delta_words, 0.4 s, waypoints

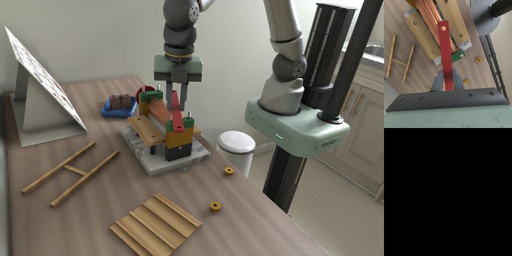R -16 307 633, 0 100 0, 99 0 12, 21. Base. Camera 506, 4 50 86, 100 -8 0

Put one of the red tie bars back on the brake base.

R left 47 down 5 away 78 ccw 19 close 21 B500500500
